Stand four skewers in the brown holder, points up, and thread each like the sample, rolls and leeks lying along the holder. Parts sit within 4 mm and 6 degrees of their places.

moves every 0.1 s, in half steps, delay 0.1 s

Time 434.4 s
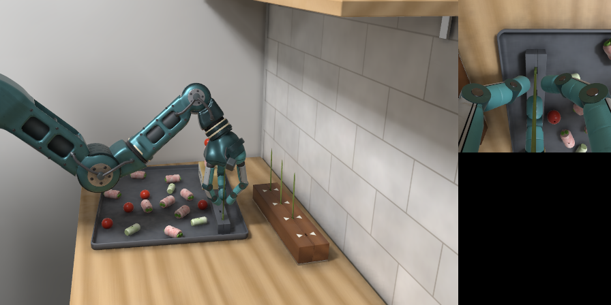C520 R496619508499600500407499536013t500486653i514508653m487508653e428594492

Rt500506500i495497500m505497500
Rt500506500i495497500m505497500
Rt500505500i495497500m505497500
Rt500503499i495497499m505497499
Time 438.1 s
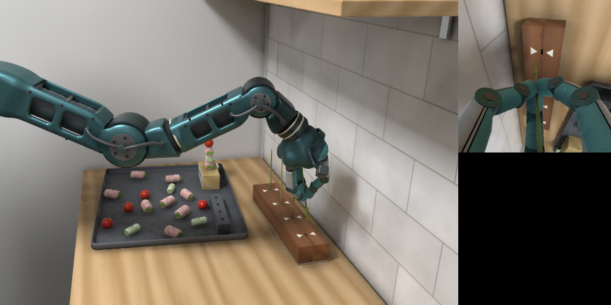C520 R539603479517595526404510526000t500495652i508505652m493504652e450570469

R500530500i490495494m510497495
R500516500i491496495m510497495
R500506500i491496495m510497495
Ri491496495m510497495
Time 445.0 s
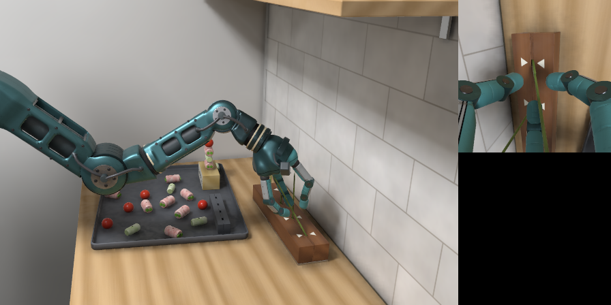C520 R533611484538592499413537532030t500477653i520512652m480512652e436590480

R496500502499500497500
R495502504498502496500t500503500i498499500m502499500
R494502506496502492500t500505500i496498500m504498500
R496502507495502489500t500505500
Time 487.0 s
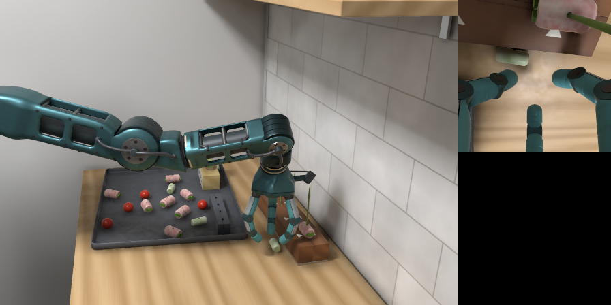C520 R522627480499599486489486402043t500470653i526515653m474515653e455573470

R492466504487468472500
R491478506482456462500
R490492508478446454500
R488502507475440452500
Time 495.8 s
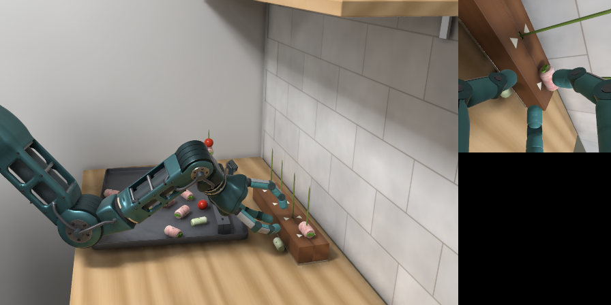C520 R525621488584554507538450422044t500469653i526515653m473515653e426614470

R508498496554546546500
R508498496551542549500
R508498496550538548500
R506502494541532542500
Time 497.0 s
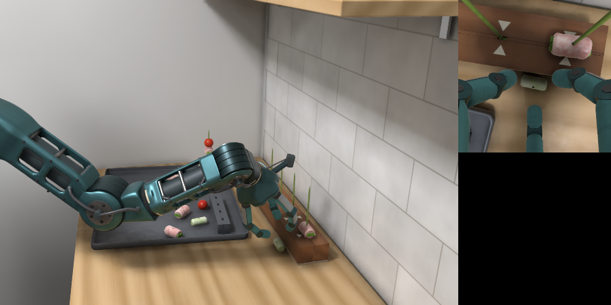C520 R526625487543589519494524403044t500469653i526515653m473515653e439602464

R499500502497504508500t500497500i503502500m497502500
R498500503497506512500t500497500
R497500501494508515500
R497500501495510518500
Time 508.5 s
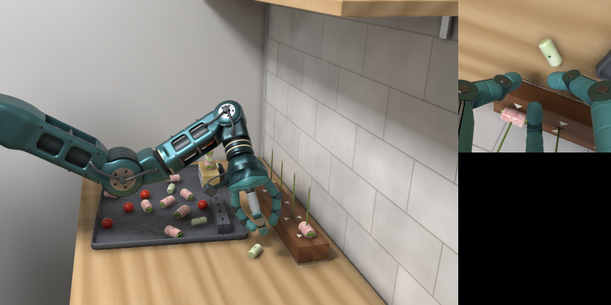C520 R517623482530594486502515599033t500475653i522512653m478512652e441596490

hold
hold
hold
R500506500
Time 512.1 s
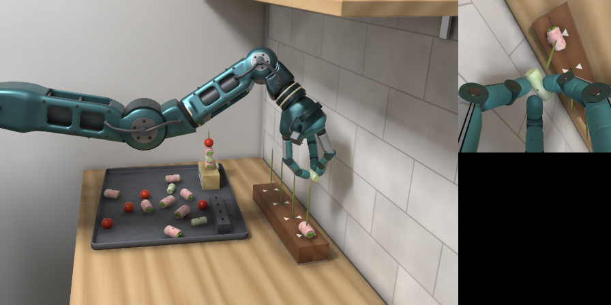C520 R544591484529595509431514571014t500487651i516510653m488507651e456566483

R498504496498502499500
R496508495498506499500
R493510496498508499500
R493510496498506499500
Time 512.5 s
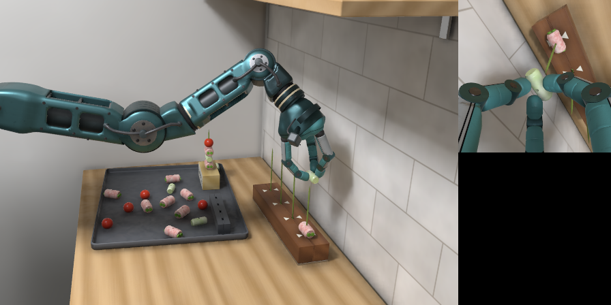C520 R543592483530595507433516573014t500487651i516510653m488507651e456568483

R495510497497504501500
R498510499
R500510500
R500510500
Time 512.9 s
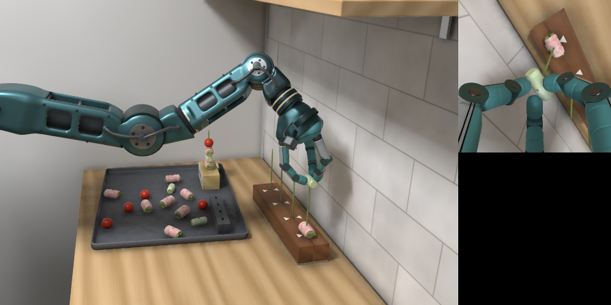C520 R543594483530595505435517574014t500487651i516510653m488507651e455570483

hold
hold
hold
R500506500
R500516500
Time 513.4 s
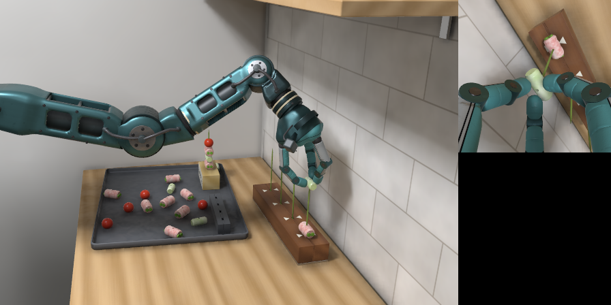C520 R542595483530595505435516574014t500487651i516510653m488507651e455571483

R500534500
R502548501
R500558500
R500560500
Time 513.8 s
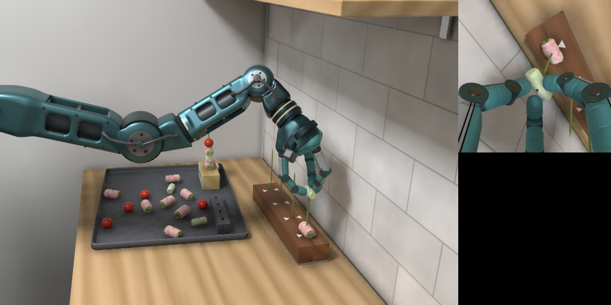C520 R543601483530595505435516574014t500487651i516510653m488507651e454574483

R500560500
R500556500
R500540500
R500524500
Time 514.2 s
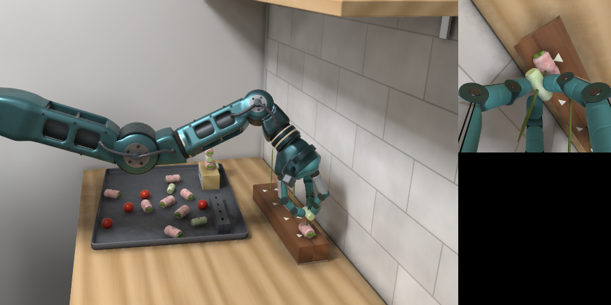C520 R543615483530595505435516574014t500487651i516510653m488507651e451581483

R500510500t500501499i492495496m503498498
Rt500494501i499499499m497502500
Rt500490502i504502500m492505501
Rt500490502i504503500m491505502
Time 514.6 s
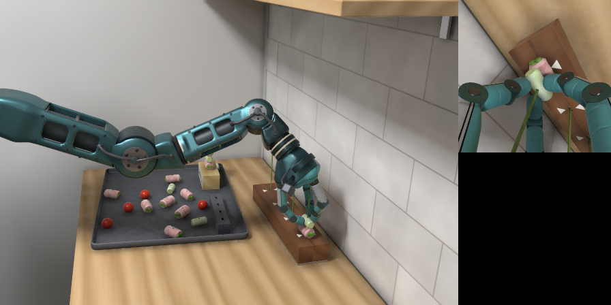C520 R543617483530595505435516574016t500485651i517510653m487507651e451581483

Rt500493501i505503500
Rt500497500i502501500
hold
Rt500501500
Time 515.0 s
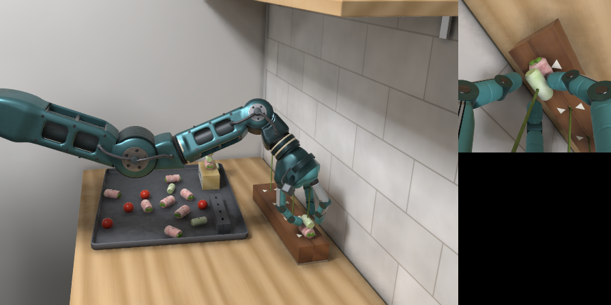C520 R543617483530595505435516574033t500475652i521512652m479512653e451581483

R500492500e500494500
R500476500e500480500
R500460500e500466500
R499450502e500458500
R499452502e500458500
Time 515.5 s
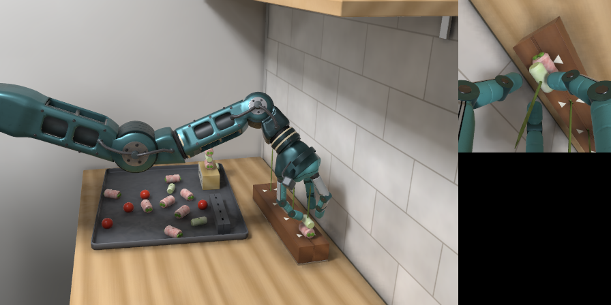C520 R543612483530595505435517574032t500476652i521512652m479512653e451578483

R500458500e500460500
R500464500e498462499
R500464500e498462499
R500462500e498462499
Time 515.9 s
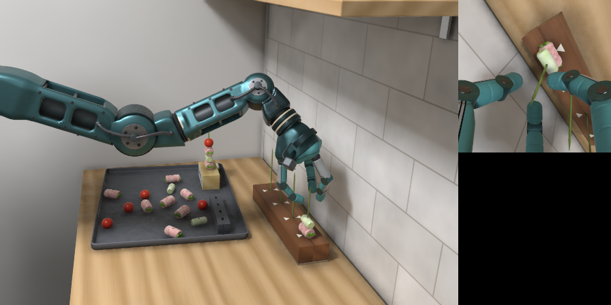C520 R543603483530595505435516574032t500476652i521512652m479512653e451569483

R500462500e500462500
R500468500e498464499
R500484500e498476499
Re498490499
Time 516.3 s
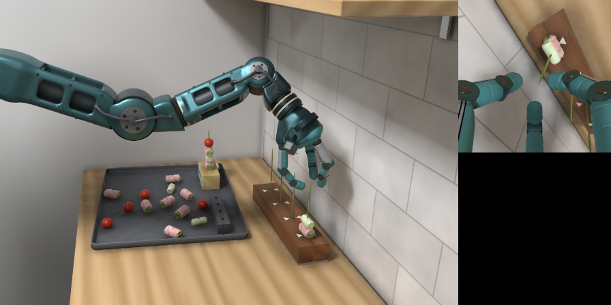C520 R543595483530595505435517574032t500476652i521512652m479512653e451561483

hold
hold
R494486501500498500500t500498500i501501500
R483474503499496502500t500493500i506503500m494503500
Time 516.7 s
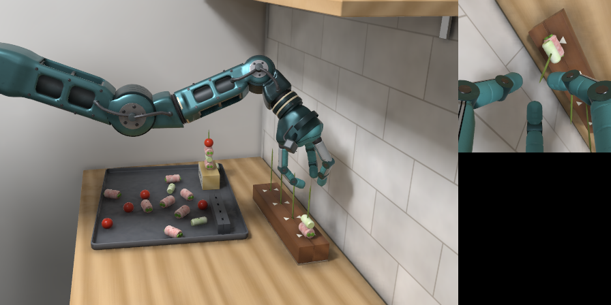C520 R543595483530595505435516574032t500476652i521512652m479512653e451559483

R457478510496490507500t500491500i508504500m493504500
R429488515493482514500
R405494523489476519500
R388498526488472521500
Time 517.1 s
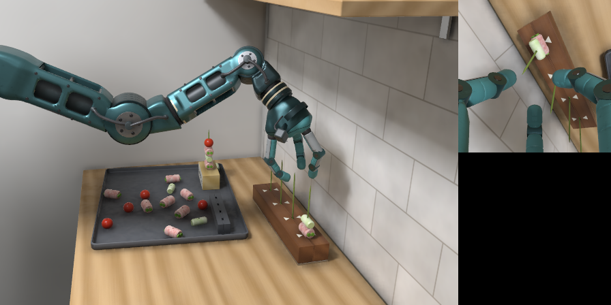C520 R534591485525597504429515569047t500468653i527516652m473516653e448565484

R377506528487470523500
R376514527488468525500
R376540527488468525500
R377570528488470525500
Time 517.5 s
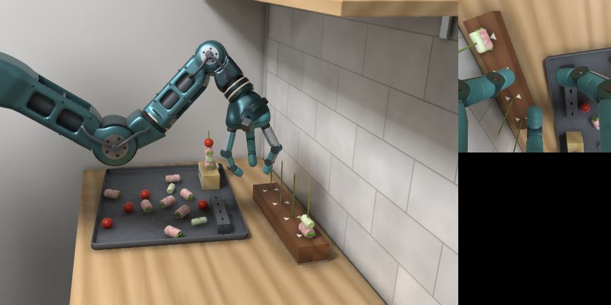C520 R508592491510600499414509550049t500467652i529517653m472516653e438578487

R377592528488470525500
R380600528486470524500
R395600523488474521500
R414592519490480518500
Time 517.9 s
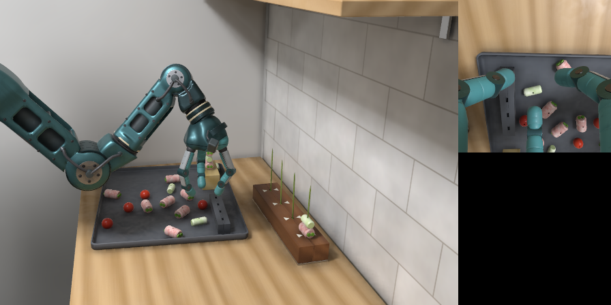C520 R482609496494599490405498530049t500467652i529517653m472516653e421593488

R444566511494486513500
R472538505
R492516502501498503500
hold
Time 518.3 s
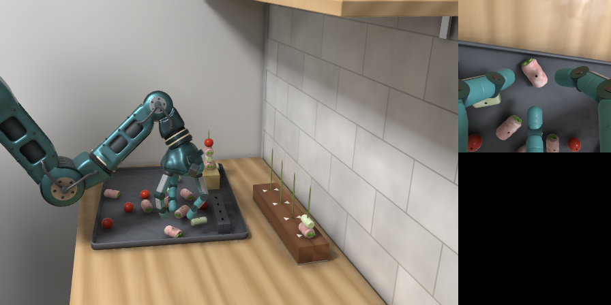C520 R469624499487598484402490520049t500467652i529517653m472516653e409601487

hold
hold
R500508500500498500500
R499520502
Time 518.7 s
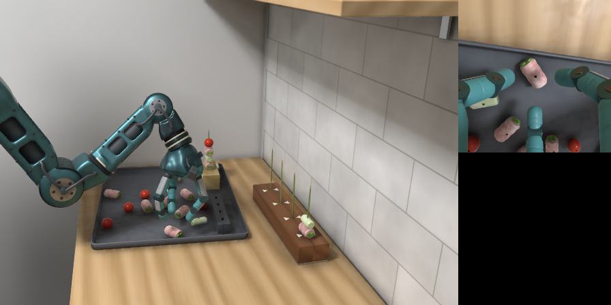C520 R469625499487598484402490519049t500467652i529517653m472516653e408601487

R499532502500496500500
R499538502502496501500
R500536500
R500530500t500503500i497499500m503498500
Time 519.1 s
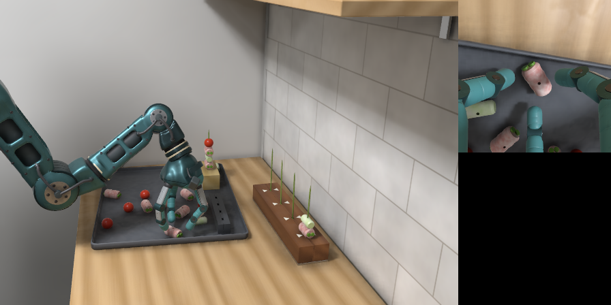C520 R469632499486598484402489517049t500467652i529517653m472516653e406602486

R500518500t500508500i493496500m508495500
R500508500t500512500i490494500m511493500
R500502500t500512500i489494500m512493500
Rt500512500i489494500m506497499
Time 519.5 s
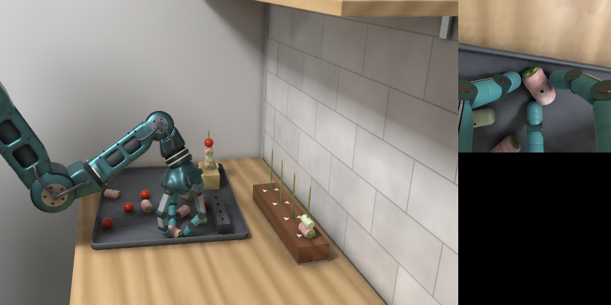C520 R469635499486598484402489517033t500476653i523513653m479512653e405603485

Rt500501498i496498497m504498497
Rt500501497i493496495m506496495
hold
R502490501500504500500t500500499i494497497m503498498
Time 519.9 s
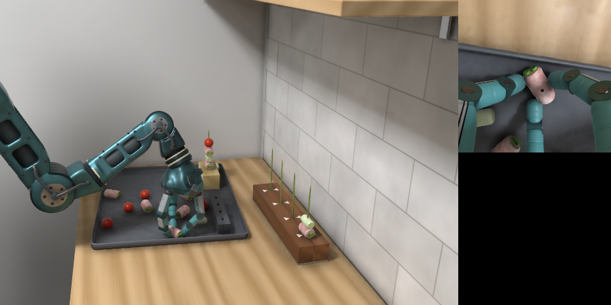C520 R469635499486598484402489517027t500480651i522513653m483510651e405603485

R505478503500512500500
R510474509498526499500
R514478515500536500500m503498499
R513492513500534500500
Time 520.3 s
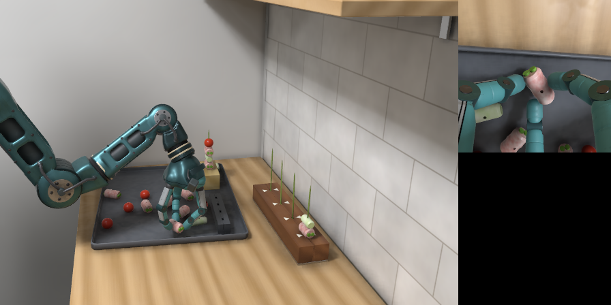C520 R470631501485598486405490530027t500479651i521512652m483510651e408601487

R510504509500524500500
R504514505499512502500
R500520500500504500500
R500518500t500497501i498499499m499501500
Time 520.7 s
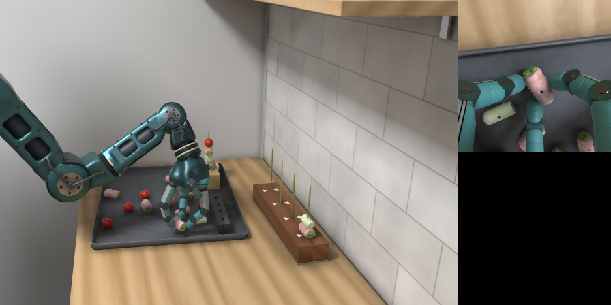C520 R472632502482598488411489544026t500479651i521512652m483510651e412599489

R500510500t500492502i503502500m493504501
R500504500500500500500t500488501i507504500m489506501
Rt500490501i507504501m490506501
hold
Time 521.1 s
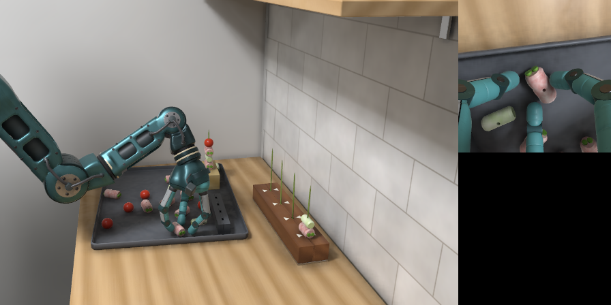C520 R472634502483598489411489544041t500470652i525515652m476514652e411599489

hold
hold
R500492500502500497500
R498482499504500493500
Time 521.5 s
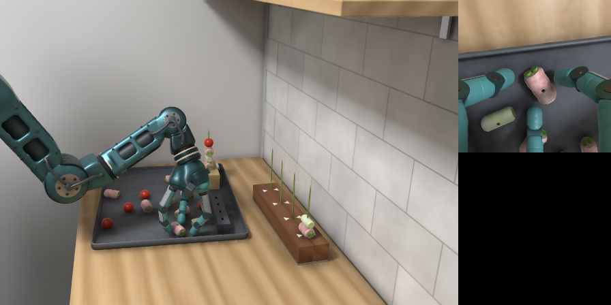C520 R472634502483598489411489544049t500467653i529516653m471517653e411599489

R496462499511500483500
R493444500520500470500t500502500i498499500m502499500
R491442499527500460500t500504499i495497498m505497499
R489452498531500454500t500502500i499499500m502499500
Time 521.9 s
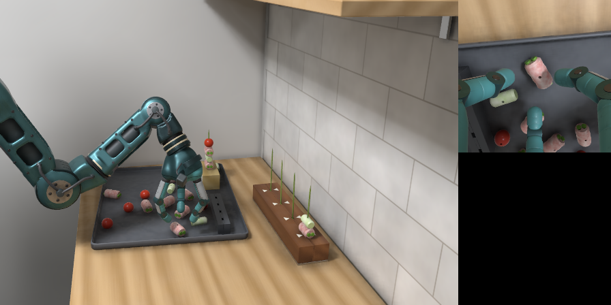C520 R471625503499600500410500543048t500467653i528516653m472516653e407602486

R489472498531500458500
R491490499526500465500
R494498501516500477500
R499500502508500488500
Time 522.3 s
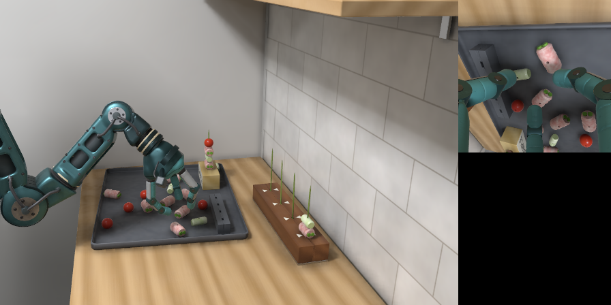C520 R470620503528594520412517545045t500469653i527515653m474515652e392608478

hold
R500502500
R498502499500500500500
R498500499
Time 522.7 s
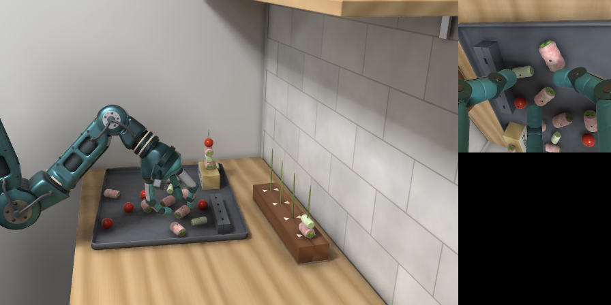C520 R470620503530593521413518545045t500469653i527516653m474515652e388609477

R500500500
R501510498
R499520497
R499530494500498500500
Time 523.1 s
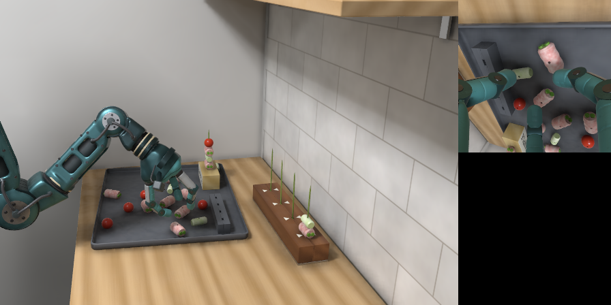C520 R470621503530593521413518545045t500469653i527516653m474515652e388609476

R498536492
R498540492
R501536496
R499532497
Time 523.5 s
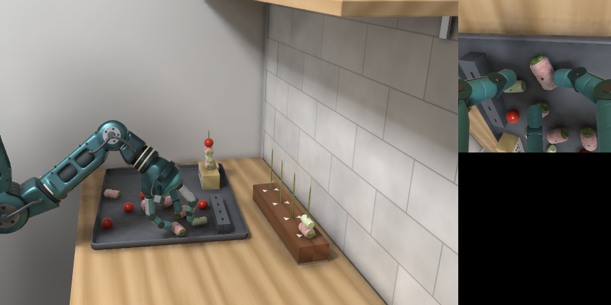C520 R470629501530593522412518544045t500469653i527516653m474515652e383609474

R500524500t500503500i497498500m502499500
R500514500t500509500i492495500m507496500
R500506500t500512500i489494500m510494500
Rt500512500i489493500m511494500
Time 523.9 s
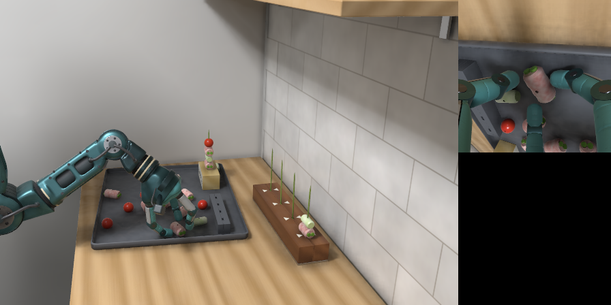C520 R470633501530593522412518544035t500474653i523513653m477513653e381610473

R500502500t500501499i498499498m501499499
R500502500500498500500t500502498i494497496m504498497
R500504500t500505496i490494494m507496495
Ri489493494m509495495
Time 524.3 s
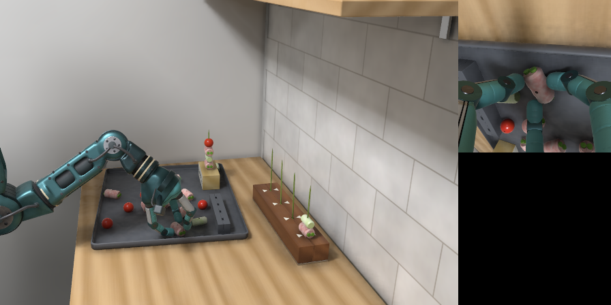C520 R470634501530593522412519544027t500479652i520512653m481511652e381610473

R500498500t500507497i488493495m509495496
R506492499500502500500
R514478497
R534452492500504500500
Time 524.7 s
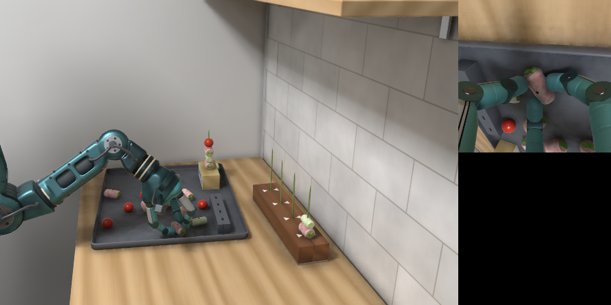C520 R470633501531593522412518544020t500483650i519511652m485509650e381610473

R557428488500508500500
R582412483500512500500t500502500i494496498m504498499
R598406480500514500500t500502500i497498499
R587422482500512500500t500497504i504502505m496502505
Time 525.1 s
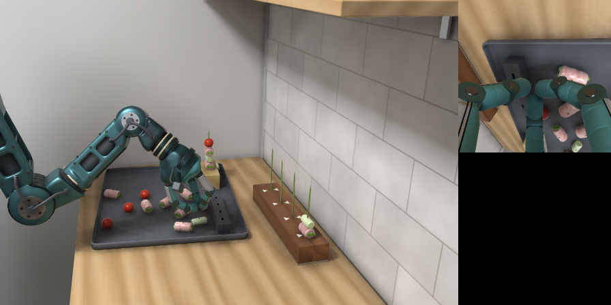C520 R484617498532593520415519550005t500487649i508505648m491505648e397607478

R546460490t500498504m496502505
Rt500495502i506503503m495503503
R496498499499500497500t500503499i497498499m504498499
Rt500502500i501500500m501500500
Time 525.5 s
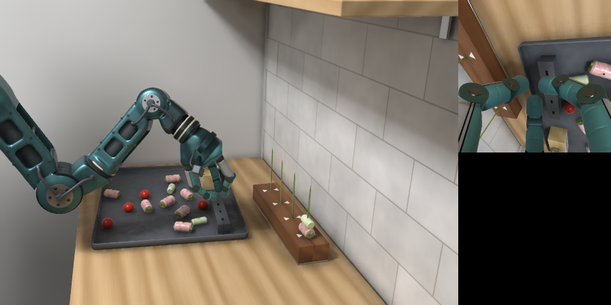C520 R493609496533593519417518553014t500483652i512507652m487508652e411601481

hold
R502502501t500500501i502501501
R500500500t500495500i505503500m495503500
R494500501496502502500t500490500i509505500m491505500
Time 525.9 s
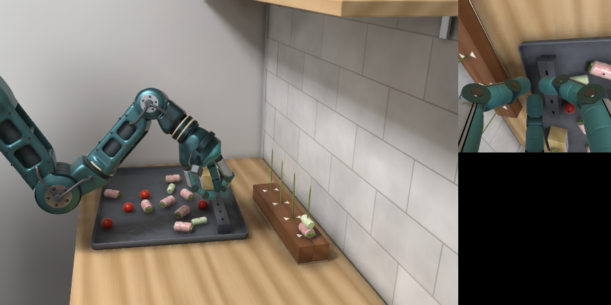C520 R493609496533592519417519553011t500486653i512507652m488507652e410601480

R488498504490504508500t500485500i513508500m487508500
R474498509477508516500t500488500i511507501m488507501
R459504514465514527500
R446520519455520535500t500497500
